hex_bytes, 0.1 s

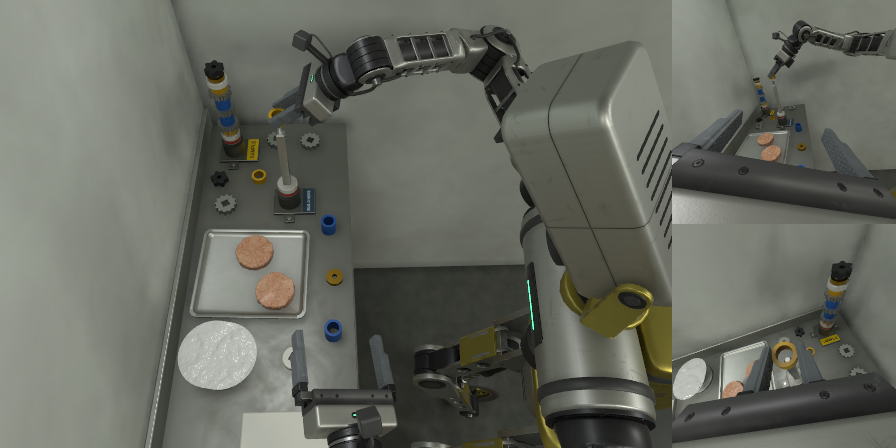R -109 647 669, -77 64 8, 11 0 99, 32. L 1 665 237, -14 7 99, 90 42 10, 110. Base. Camera 930, 0 84 55, 100 0 0

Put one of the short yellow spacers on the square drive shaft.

7EC7FE80F800800800FEC800800800800800800000800800800
